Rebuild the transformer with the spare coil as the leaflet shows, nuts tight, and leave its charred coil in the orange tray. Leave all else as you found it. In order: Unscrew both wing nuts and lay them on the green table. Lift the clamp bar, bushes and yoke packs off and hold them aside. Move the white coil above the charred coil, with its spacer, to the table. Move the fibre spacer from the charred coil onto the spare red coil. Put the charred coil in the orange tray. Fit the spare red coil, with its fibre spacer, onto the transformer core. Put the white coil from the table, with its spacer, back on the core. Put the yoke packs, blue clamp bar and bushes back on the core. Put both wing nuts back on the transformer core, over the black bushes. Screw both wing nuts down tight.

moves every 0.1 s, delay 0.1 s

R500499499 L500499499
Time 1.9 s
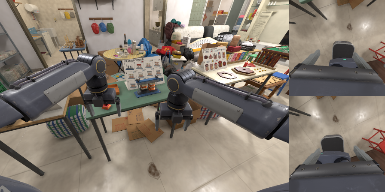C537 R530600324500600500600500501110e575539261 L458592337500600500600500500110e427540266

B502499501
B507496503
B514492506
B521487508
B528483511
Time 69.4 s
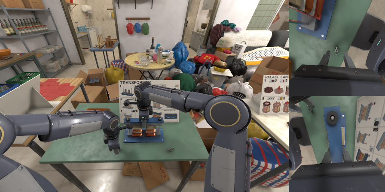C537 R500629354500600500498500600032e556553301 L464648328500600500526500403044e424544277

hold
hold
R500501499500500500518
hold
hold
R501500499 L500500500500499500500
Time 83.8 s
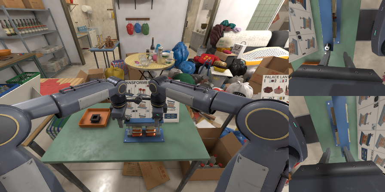C537 R517617348501600500507500600043e566546289 L472618348500600500493500400043e426546284

R513499512501494500500 L513500512500493500500
R520500507500494500500 L521500507501494500500
R525500501500494500500 L524500501501494500500
R526500497500494500500 L525499497500494500500
R520499492501493500500 L520499491500494500500
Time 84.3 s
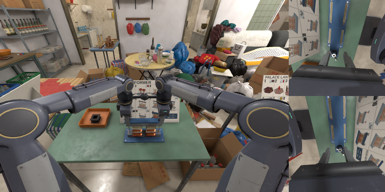C537 R525618352500600500495500600044e569547289 L481618352500600500505500400043e431548290

R510499486500493500500 L511499486500494500500
R504499483500494499500 L504499483500493500500
R500499482500494499500 L500499483500493500500
R492499485500494500500 L493499485500494500500
R485499489500494500500 L485499488500494500500
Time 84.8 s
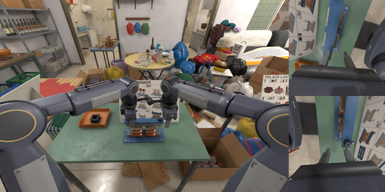C537 R529618346500600500484500599044e573545283 L484618345500600500516500401044e432547288

R479500494500493500500 L479500494500494500500
R478500497500493500500 L478500497500494500500
R483500504500493500500 L482500504500493500500
R489500511500493500500 L489500510500493500500
R495500515500494501500 L495500515500493500500
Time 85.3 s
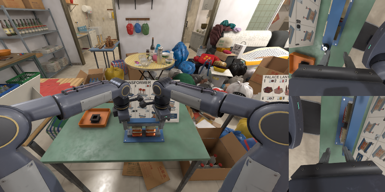C537 R520618345501600500472500596043e570545286 L476618345500600501527501404043e429545283

R499500516500494501500 L499500517500493500500
R508499515500494500500 L507500516500493500500
R515499514500494500500 L514499513500494500500
R512498512501496500500 L511498511
R504498510501498500460 L504498510501499500460
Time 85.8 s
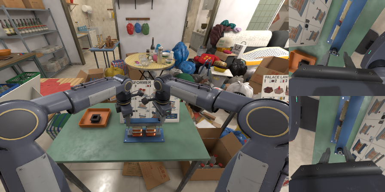C537 R523618353500600500462500593043e570548291 L478618352500600499538500408043e432547289

R499499505500500500460 L499499506501500500460
R498500501500500500460 L499500501500500500460
R500500499500500500460 L500500499
L500500499500500500466
hold
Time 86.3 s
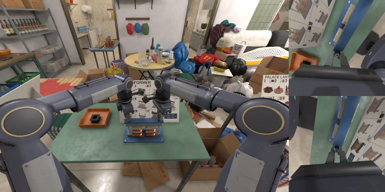C537 R523618355500600500461500592013e569549292 L478618354500600500538500408014e433548291

hold
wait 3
R500500499501523500500 L500500499501523500500
R500500499501546500500 L500500499500546500500
R500500499500558500500 L500500499500557500500
R500500499500557500500e494498498 L500500499500557500500
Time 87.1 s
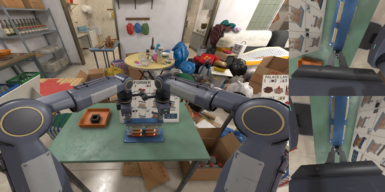C537 R523618355500600500492500600013e568548291 L478618354500600500508500400013e431549292

R500500499500557500500 L500500500500558500500
R500500499500559500500 L500500500501559500500
R500500499500558500500 L500500500501558500500e489509508
R500499499500555500500 L500500500501555500500
R500499499500537500500 L500499500500537500500
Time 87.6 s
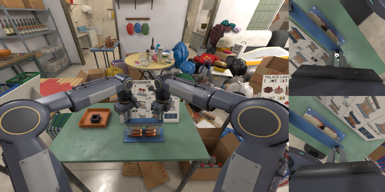C537 R523618355500600500580500560013e564546289 L478618354500600500420500440013e427552295

R500499499500516500500
hold
L500499500501503500500
hold
R500499499500502500531 L500499500501502500531
R500499499500501500500 L500499500500501500500
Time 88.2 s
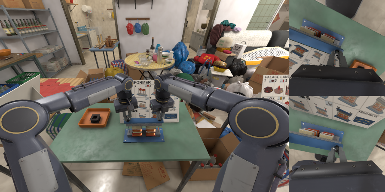C537 R523618355500600500594500533013e563545289 L478618354500600500406500467013e426554296

R500499499500500500500 L500499500500500500500
R500498499500500500500 L500498500501500500500
R500497499 L500497500
R500492499 L501492498
R500486499 L501486498
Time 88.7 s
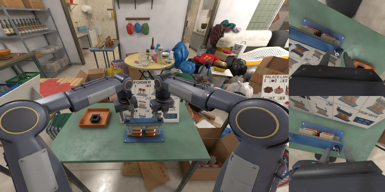C537 R523617355500600500594500533044e563545288 L478617354500600500406500467044e426553296

R500475499 L500475498
R501466497 L499467497
R505463492 L495463492
R511465485 L491464485
R518472476 L484471475
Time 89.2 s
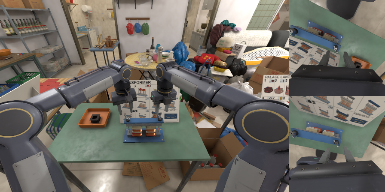C537 R524602353500600500594500533044e563544286 L477602352500600501406500467044e427551293

R524478468500501500500 L478478467500501500500
R527484463 L474483462
R529486461500501500500 L473485460499501500500
R526488464 L476487463499501500500
R524489468500501500500 L478489468
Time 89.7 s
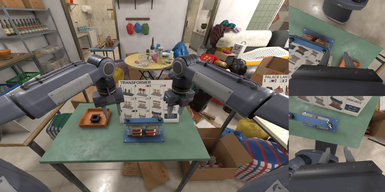C537 R537592336500600501595500532044e572540269 L465592335500600500405500468044e421544274

R517492477 L484492477
R512494485499501499500 L489495484
R506497493 L495497492500501500500
R502499497
L500499499
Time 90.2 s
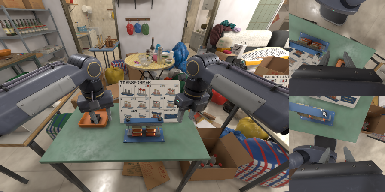C537 R544589328500600500595500531044e577539258 L459589326500600501405500469044e420541259

hold
hold
hold
hold
hold
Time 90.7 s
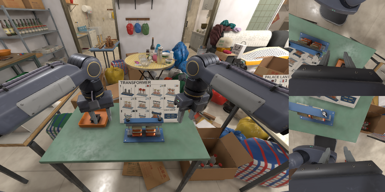C537 R544589328500600500595500531044e577539258 L459589326500600500405500469044e420541259

hold
hold
hold
hold
hold
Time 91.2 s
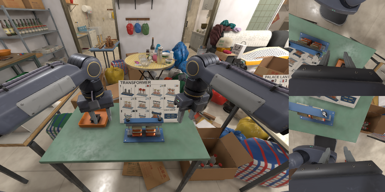C537 R544589328500600500595500531044e577539258 L459589326500600500405500469044e420541259

done
